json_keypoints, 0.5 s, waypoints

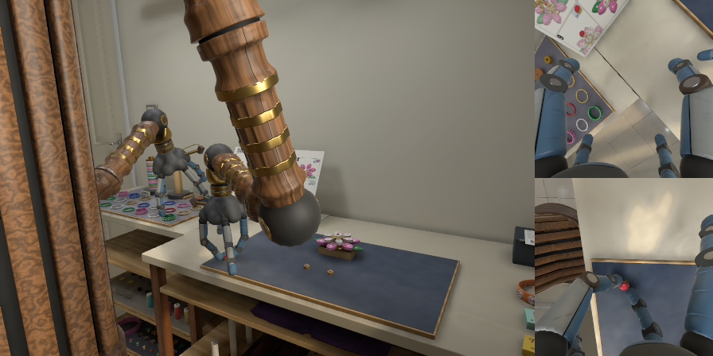R 451 59 30, 0 0 -100, 73 -68 0, 17, tips 0 -18 179, 146 0 157, 0 19 179, -146 0 158. L 582 355 144, 34 0 -94, 0 -100 0, 195, tips 0 110 179, 110 0 179, 0 -110 179, -110 0 179. Base. Camera -298 -603 470, 81 55 -21, 55 -83 -4
{"right": {"points": [450.6, 59.5, 150.4, 437.4, 72.0, 30.3, 464.7, 46.4, 30.5], "thumb": [0.0, -18.0, 178.9], "index": [146.2, 0.0, 157.1], "middle": [-0.2, 18.9, 179.2], "ring": [-146.0, 0.0, 157.6]}, "left": {"points": [541.3, 354.9, 256.6, 582.2, 247.2, 143.7, 582.3, 462.6, 143.8], "thumb": [0.0, 109.8, 178.8], "index": [109.7, 0.0, 178.9], "middle": [0.0, -109.8, 178.8], "ring": [-109.8, 0.0, 178.8]}, "base": [0.0, 0.0, 0.000]}

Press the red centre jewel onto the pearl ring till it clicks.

{"right": {"points": [452.6, 56.4, 179.0, 445.8, 63.0, 59.0, 460.5, 49.2, 59.1], "thumb": [0.0, -14.2, 176.8], "index": [133.9, 0.0, 167.4], "middle": [-0.2, 12.3, 176.0], "ring": [-134.6, 0.0, 167.0]}, "left": {"points": [541.3, 354.8, 256.6, 582.1, 247.3, 143.5, 582.3, 462.7, 144.0]}}
